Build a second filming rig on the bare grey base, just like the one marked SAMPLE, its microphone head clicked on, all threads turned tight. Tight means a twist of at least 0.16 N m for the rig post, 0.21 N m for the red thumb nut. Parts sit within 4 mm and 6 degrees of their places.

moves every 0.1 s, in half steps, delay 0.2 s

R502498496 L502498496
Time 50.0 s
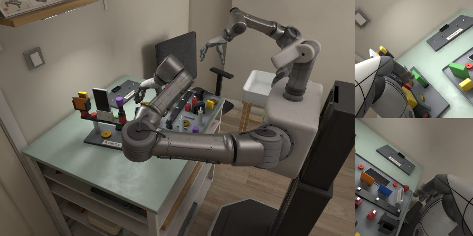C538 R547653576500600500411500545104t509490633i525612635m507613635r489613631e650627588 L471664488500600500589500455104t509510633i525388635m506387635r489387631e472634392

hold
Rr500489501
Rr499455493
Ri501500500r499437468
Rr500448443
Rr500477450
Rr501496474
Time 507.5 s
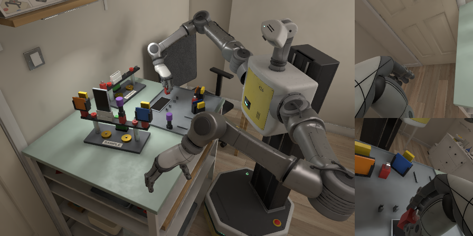C538 R485699578500600500554500416021t516532634i526569635m507569635r489546560e538620634 L494664381500600500597500525104t509510633i525388635m506387635r489387631e596631345

R479490509500464500500t501522493
R471488511500450500500t501522493
R463484514500440500500t501522493
R459482516502434501500t501522493
R459480516502432501500t501522493
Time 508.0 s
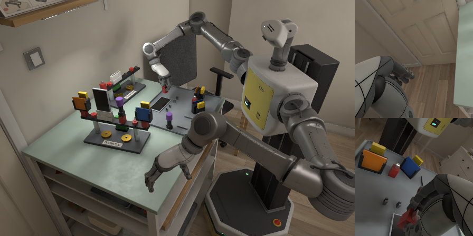C538 R479697581500600500577500436021t516532634i525569635m507569635r489546560e527621628 L494664381500600500597500525104t509510633i525388635m506387635r489387631e596631345

R459478516502432501500t501522493e442494448
R461476517503432499500t501522493
R459474516504430500500t501522493
R459476516502430501500t501522493
R459476516502430501500t501522493
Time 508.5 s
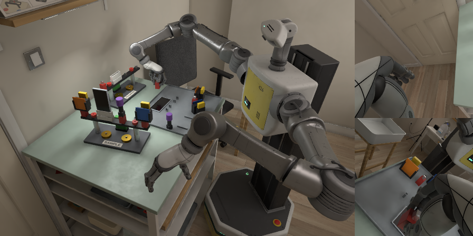C538 R467692586500600500600500499021t516532634i525569635m507569635r489546560e514620616 L494664381500600500597500525104t509510633i525388635m506387635r489387631e596631345

R460476519502432501500t501522493e474472456
R458476518504432502500t501522493e480464457
R459474516504430502500t501522493e486470467
R459474516502430501500t501522493e493480480
R460476519502430501500t501522493e497478485
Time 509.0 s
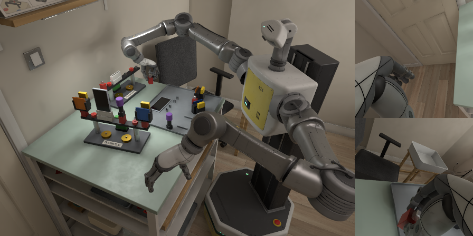C538 R456687590500600500585500553021t516532634i525569635m507569635r489546560e509613607 L494664381500600500597500525104t509510633i525388635m506387635r489387631e596631345

R460476519501430503500t501522493
R458476518501430503500t501522493
R458476518501432503500t501522493
R459478516501432503500t501522493
R460478519501430503500t501522493
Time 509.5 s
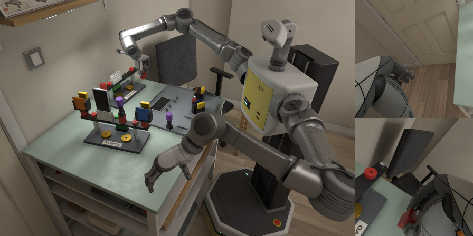C538 R445681595500600500536500593021t516532634i525569635m507569635r489546560e511608607 L494664381500600500597500525104t509510633i525388635m506387635r489387631e596631345

R460480519501430503500t501522493
R460482519501430503500t501522493i499489497
R460484519501430503500t500522493
R460484519501430503500t500522493
R460488519501430503500t500522493
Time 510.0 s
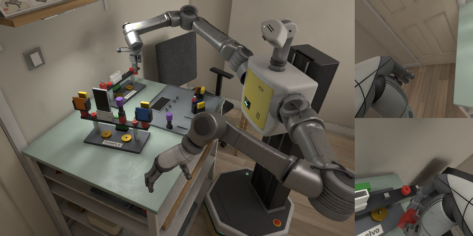C538 R432676600500600500468500595021t516532634i526569635m507569635r489546560e518607614 L494664381500600500597500525104t509510633i525388635m506387635r489387631e596631345

R460494519501432503500t500522493
R461500517498434504500t500522493
R464506517498440504500t500522493
R472508514498452504500t500522493
R483508511499466502500t500522493
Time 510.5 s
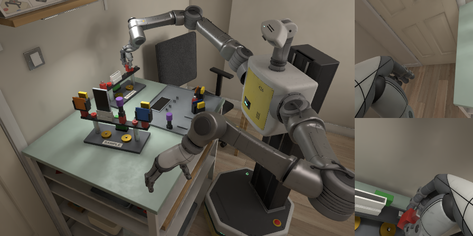C538 R422676605500600500420500560021t516532634i526569635m507569635r489546560e523610621 L494663381500600500597500525104t509510633i525388635m506387635r489387631e596631345

R491504504501480503500t500522493
Rt500522493
R503498499t500522493
Rt500522493
Rt500522493
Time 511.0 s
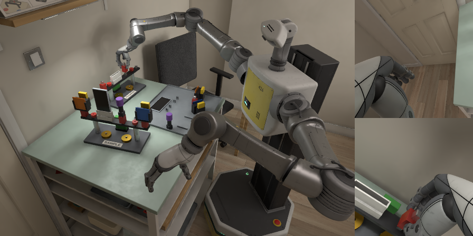C538 R419677606499600500411499546021t516532634i526569635m507569635r489546560e524613623 L494664381500600500597500525104t509510633i525388635m506387635r489387631e596631345

Rt500522493
Rt500522493
Rt500522493
R502496496t500522493
Rt500521493
Rt500521493
Rt500522493
R504500502t500522493
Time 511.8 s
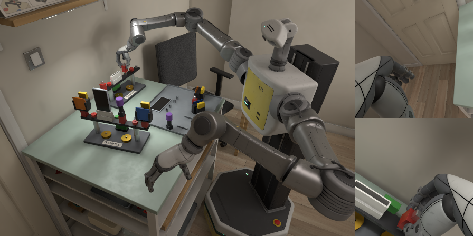C538 R418677606499600500411499546021t516532634i526569635m507569635r489546560e524613623 L494664381500600500597500525104t509510633i525388635m506387635r489387631e596631345

R504506502498500499500t500522493
R504512502t500522493
R502514501t500521493
R502510501t500521493
R503504499t500522493
Rt500522493
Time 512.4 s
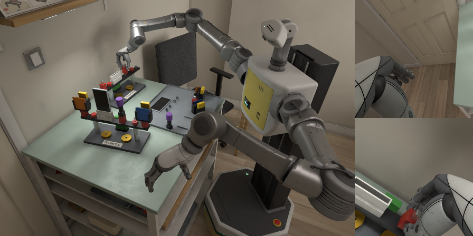C538 R419680607499600499411500546021t516532634i526569635m507569635r489546560e524614623 L494663381500600500597500525104t509510633i525388635m506387635r489387631e596631345

Rt500522493
Rt500521493
R503500499t500521493
R503510499t500522493
R503518499t500514496i499493498m499493498
R503512499t500503499i500498499m500498499
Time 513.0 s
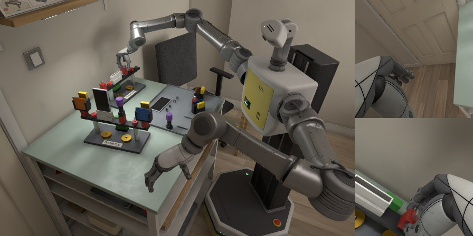C538 R419682607499600499411500546021t516532634i526569635m507569635r489546560e524614623 L494663381500600500597500525104t509510633i525388635m506387635r489387631e596631345

R503502499t500499500i500501500m500501500
hold
Rt500499500i500501500m500501500
Ri500501500
Rt499497500i500504500m500503500
Rt499493500i500507500m500507500r500498504
Rt499494500r500499506
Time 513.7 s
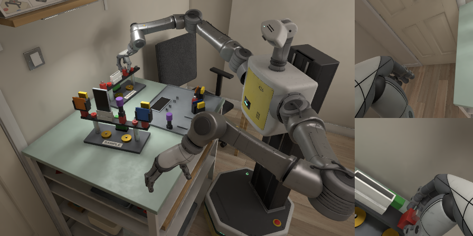C538 R419684607499600499411500546027t515529634i526572635m507572636r489546560e523615623 L494664381500600500597500525104t509510633i525388635m506387635r489387631e596631345

Rr500499506
Rm499501500r500499506
Rr500499505
Rr500499504
hold
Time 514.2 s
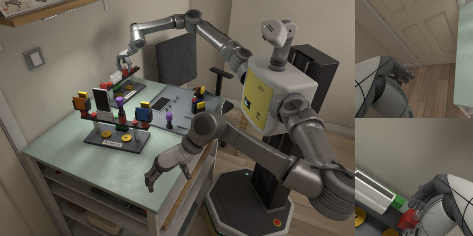C538 R419684607499600499411500546039t514523634i526578635m507578636r489544569e523615623 L494663381500600500597500525104t509510633i525388635m506387635r489387631e596631345

hold
R503476499499502502500
R505454498499504502500
R514440496500508500500
R524440493501516498500e506476494
R536446488500528500500e507470492
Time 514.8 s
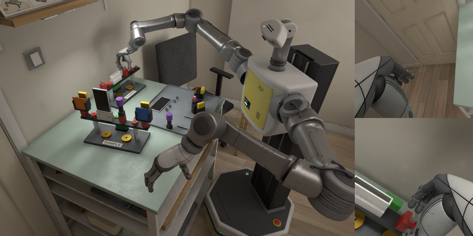C538 R419678607499600499412499548039t514523634i526578635m507578636r489544571e525612623 L494664381500600500597500525104t509510633i525388635m506387635r489387631e596631345

R547454480500540500500
R563466477501552498500
R573478474501560498500
R580492471501566498500
R585504469502570496500
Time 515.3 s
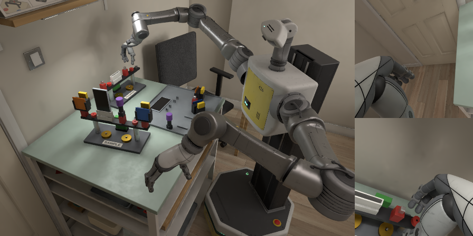C538 R431666602498600499434500575039t514523634i526578635m507578636r489544571e528606623 L494664381500600500597500525104t509510633i525388635m506387635r489387631e596631345

R585512469500572496500
R585518469500572496500
R585522469500572496500e476496478
R585526469500572496500e478498479
R587528470499572497500
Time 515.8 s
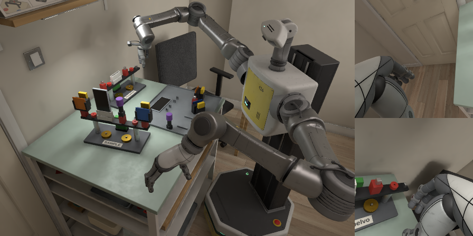C538 R453669594498600500492500600039t514523634i526578635m507578636r489544571e525604619 L494664381500600500597500525104t509510633i525388635m506387635r489387631e596631345

R587532470499572497500e485504490
R587534470497572496500e489500492
R585534469497570496500e491506495
R584536471497572496500
R586538472497572496500
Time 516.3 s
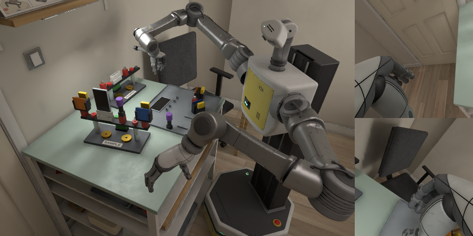C538 R475677586498600500554501584039t514523634i526578635m507578636r489544571e523604618 L494663381500600500597500525104t509510633i525388635m506387635r489387631e596631345

R589538471497572496500
R587538470497572496500
R587540470497572496500
R587540470496572498500
R587540470496574498500
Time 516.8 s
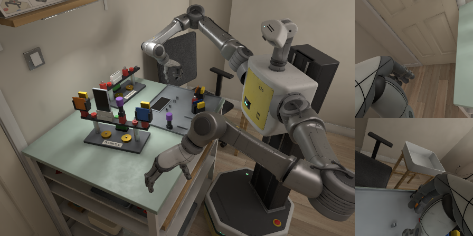C538 R497687578499600501594501534039t514523634i526578635m507578636r489544571e528610625 L494663381500600500597500525104t509510633i525388635m506387635r489387631e596631345

R586538472496572498500
R581536474496568498500
R573530474496560498500
R556522481498548499500
R539516487498532499500
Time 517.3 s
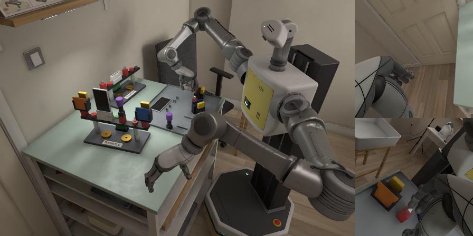C538 R519697571500600501596501472039t514523634i526578635m507578636r489544571e543616636 L494663381500600500597500525104t509510633i525388635m506387635r489387631e596631345

R520508493498518499500
hold
hold
hold
hold
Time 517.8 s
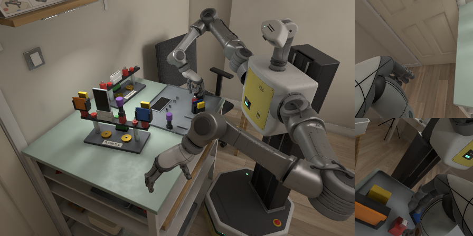C538 R525700568500600500588500453039t514523634i526578635m507578636r489544571e548617638 L494664381500600500597500525104t509510633i525388635m506387635r489387631e596631345

hold
R502500501
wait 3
R502514501
R504530502
R502540501
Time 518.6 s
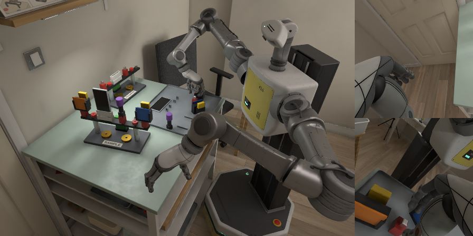C538 R525701568500600500588500453039t514523634i526578635m507578636r489544571e547617638 L494663381500600500597500525104t509510633i525388635m506387635r489387631e596631345

R503542499499498502500
R503538499
R504530502
R502516501
hold
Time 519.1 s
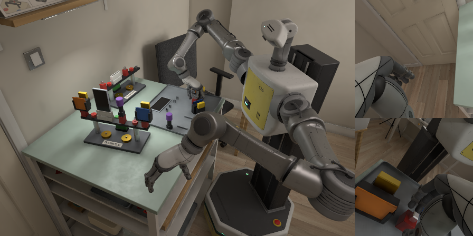C538 R525711568500600500589500454039t514523634i526578635m507578636r489544571e543619636 L494664381500600500597500525104t509510633i525388635m506387635r489387631e596631345

hold
Rt500502500i500498500m500497500
Rt501505500i500495500m500494500
Rt501508500i500492500m500491500
Rt502510500i500490500m500494499
Rt501504500i499495500m500494499
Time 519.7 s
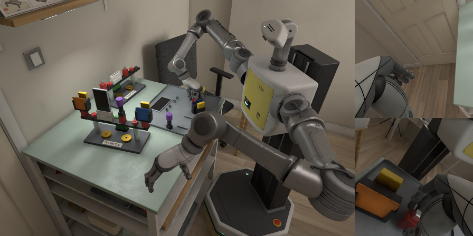C538 R525712568500600500589500454029t515528634i526573635m506572636r489544571e542619636 L494664381500600500597500525104t509510633i525388635m506387635r489387631e596631345

Rt500500499i499499500m500498500
Rt501508497i499496498m500495498r500500499
Rt502518495i499492498m500492497r500500497
R503496499t502523493i499490497m500490496
R503480499t502522493r500500497
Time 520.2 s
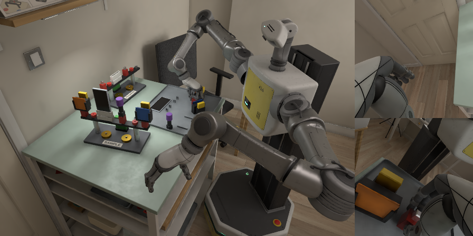C538 R525712568500600500589500454022t515531634i526569635m507569635r489544570e542619636 L494664381500600500597500525104t509510633i525388635m506387635r489387631e596631345

R502466501t502522493i498488496m499488495r500500497
R502462501t502521493r500500497
R503466499t502522493r500501497
R502478501t502522493i499489497r500501497
Rt502522493r500501497
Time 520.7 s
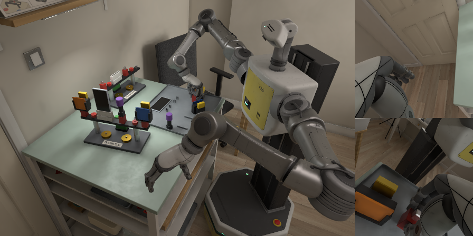C538 R525705568499600500589500454021t516532634i525569635m506568635r489544565e546618638 L494663381500600500597500525104t509510633i525388635m506387635r489387631e596631345

Rt502522493r500501497
Rt501522493
R500496500500498500500t501522493r500501498
R492488507500488500500t501522493r500501499
R477478517500476500500t501522493r500501499
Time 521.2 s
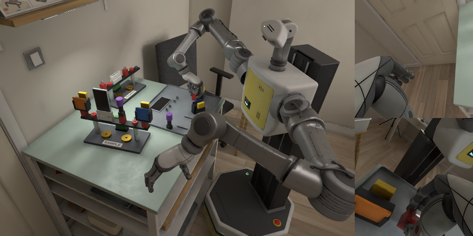C538 R525704569500600500589500454021t515532634i526569635m506568635r489546561e546618638 L494664381500600500597500525104t509510633i525388635m506387635r489387631e596631345

R460468528501460498500t501522493
R446462536500446500500t501522493
R436462542500438500500t501522493
R433462548502434501500t501522493
R431462547504432502500t501522493e456482469
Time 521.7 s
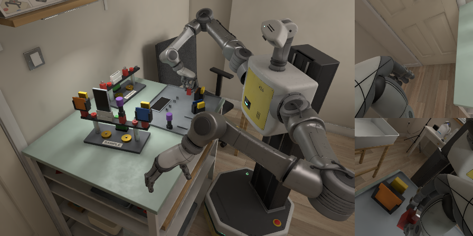C538 R513696577500600498600500491021t515532634i526569635m506568635r489547560e539616634 L494664381500600500597500525104t509510633i525388635m506387635r489387631e596631345

R431464547504430502500t501522493m500489496
R431468547504430502500t501522493
R431470547502430501500t501522493
R430470548504430502500t501522493
R430472548504432502500t501522493
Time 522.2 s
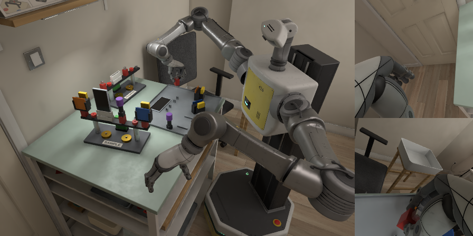C538 R495687589501600498585500552021t516532634i526569635m507569636r489547560e532613628 L494664381500600500597500525104t509510633i525388635m506387635r489387631e596631345

R431474547504432502500t501522493e494484490
R431474547504430502500t501522493
R433474548504430502500t501522493
R432476549503430504500t501522493
R430480548503430504500t501522493
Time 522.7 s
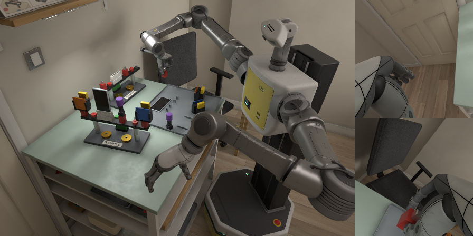C538 R476681602501600500538500592021t516532634i526569635m507569636r489547560e532610627 L494664381500600500597500525104t509510633i525388635m506387635r489387631e596631345

R430480548503432504500t501522493
R430482548501432503500t501522493
R432484549501430503500t501522493
R433486548502430505500t501522493
R432488549502430505500t501522493
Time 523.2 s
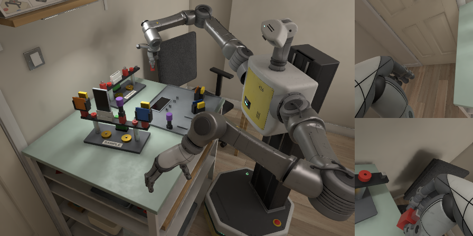C538 R457677614501600500477500597021t516532634i526569635m507569636r489547560e538610631 L494664381500600500597500525104t509510633i525388635m506387635r489387631e596631345

R432490549500430504500t501522493
R433496548500432504500t501522493
R437502545500436504500t501522493
R444506540500442504500t501522493
R458508532500456504500t501522493e490506497
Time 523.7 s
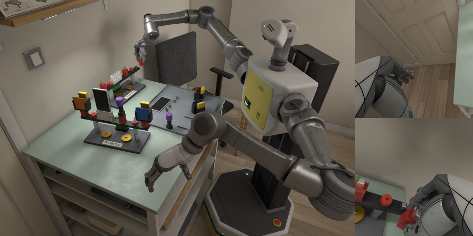C538 R437676628500600500421500561021t516532634i526569635m507569636r489547560e542613634 L494663381500600500597500525104t509510633i525388635m506387635r489387631e596631345

R471508523500470504500t501522493e489502494
R487502511500484504500t501522493
Rt501522493
Rt501522493
Rt501522493
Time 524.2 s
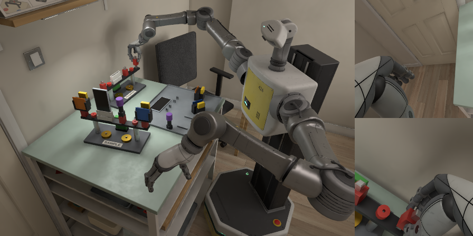C538 R432678632499600500411499545021t516532634i526569635m507569636r489547560e541614634 L494663382500600500597500525104t509510633i525388635m506387635r489387631e596631345

R501498498t501522493
Rt501522493
R501496498t501522493
R502496496t501522493
R502496496t501522493m499488495
Rt501522493
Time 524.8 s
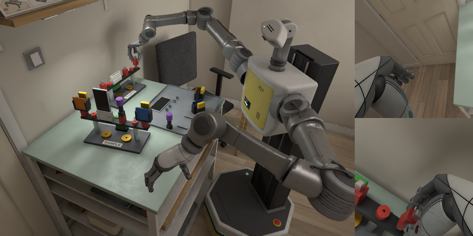C538 R432678632498600500411499545021t516532634i526569635m507569636r489547560e541614634 L494663381500600500597500525104t509510633i525388635m506387635r489387631e596631345

Rt501522493
Rt501522493
R503500499t501522493
R503504499502500501500t501522493
R503508499t501522493
R503510499t501522493
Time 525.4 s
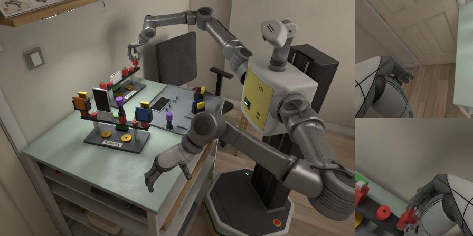C538 R432679632498600500411498545021t516532634i526569635m507568636r489547560e541614634 L494663381500600500597500525104t509510633i525388635m506387635r489387631e596631345

R503508499t501522493
Rt501522493
Rt501522493
Rt501522493
Rt501522493
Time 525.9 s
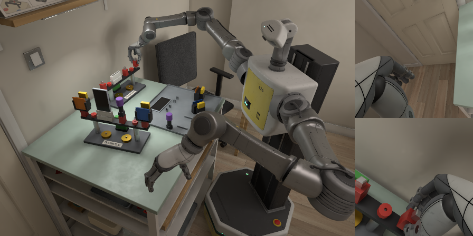C538 R432681632498600500411498545021t515532634i526569635m507568636r489547560e540615634 L494663381500600500597500525104t509510633i525388635m506387635r489387631e596631345

Rt501522493
Rt501522493
R504496500t501521493
Rt501521493
Rt501522493
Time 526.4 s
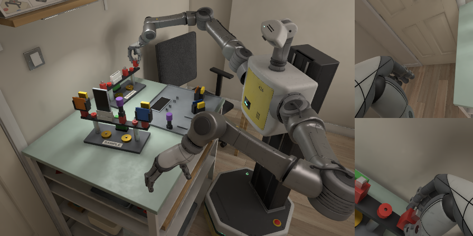C538 R432681632498600500411498545021t515532634i526569635m507568636r489547560e541615634 L494663381500600500597500525104t509510633i525388635m506387635r489387631e596631345

Rt501522493
Rt501521493
R504498497t501521493
R504508497t501522493
R503518499t501516495i499492497m499491496
R503514499t500505499i500497499m500497499
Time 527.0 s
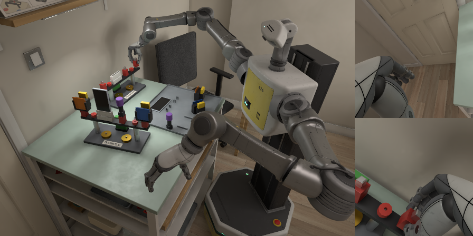C538 R432681632498600500411498546021t515532634i526569635m507568636r489547560e541615634 L494663381500600500597500525104t509510633i525388635m506387635r489387631e596631345

Rt500499500i500501500m500501500
hold
Ri500501500m500501500
Rt500499500i500501500
Rt500497500i500503500m500503500
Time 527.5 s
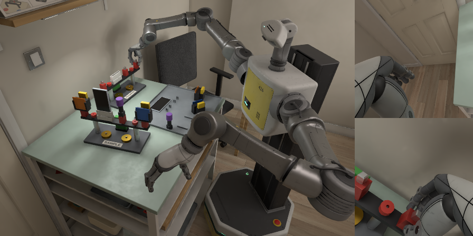C538 R432683632498600500411498545025t515530634i526571636m507570636r489547560e540615634 L494663381500600500597500525104t509510633i525388635m506387635r489387631e596631345

Rt499493500i499507500m500508500r500499503
Rr500499506
Rt499497500r500499506
Rm500501499r500499506
Rr500499505
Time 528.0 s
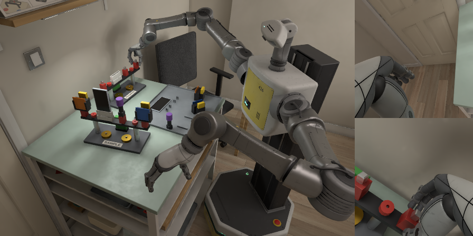C538 R432683632498600500411498545039t514523634i526578636m507578636r489545565e540615634 L494663381500600500597500525104t509510633i525388635m506387635r489387631e596631345

Rr500498504
hold
hold
R503476499
R505452498500504500500
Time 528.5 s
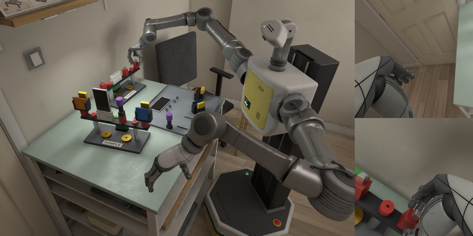C538 R432683632498600500411498545039t514523634i525578636m507578635r489543571e540615634 L494663381500600500597500525104t509510633i525388635m506387635r489387631e596631345

R516438493500510500500
R528438486500520500500t500498500i500502500m500502500
R544444478501536498500t499495500i500505500m500505500
R561454472501550498500t499492500i500509500m500508500
R574466465501562498500t498490500i500510500m500510500
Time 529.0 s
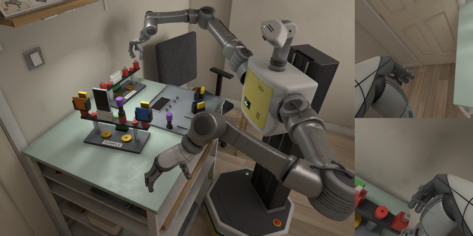C538 R437670630498600500419498559043t514522634i525580636m507580635r489543571e544613635 L494663381500600500597500525104t509510633i525388635m506387635r489387631e596631345

R585478462501570498500t499492500i500508500
R586488460501572498500i500504500
R588498460499572497500
R587504459499572497500
R587510461499574497500e475488484
